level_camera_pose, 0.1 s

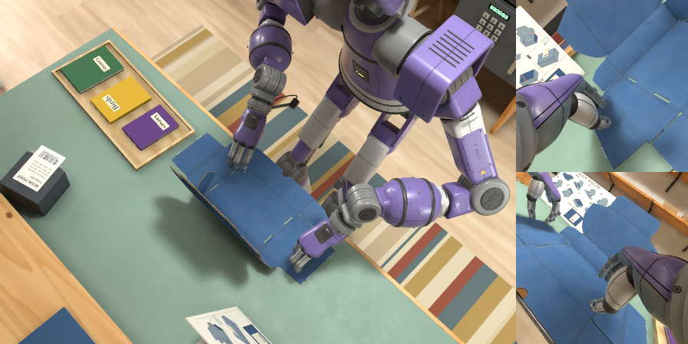R 69 1375 816, -14 94 -32, -36 -35 -86, 47, tips 15 16 124, 21 78 125, 4 78 125, -13 78 122. L 229 1398 575, -1 100 -1, 86 1 51, 26, tips 16 -36 126, 20 -73 128, 4 -81 124, -12 -92 122. Base. Camera 2167, 6 87 50, 100 -7 0
R517844454486594468464465414047t500500500i500500500m500500500r500500500 L557850394499600499586501551026t500500500i500500500m500500500r500500500 B500500500

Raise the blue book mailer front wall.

R523844456486594468464465414051t500497500i500502500m500502500r500501500 L555849396500600500592501539029t498512499i500503499m500513501r500519500
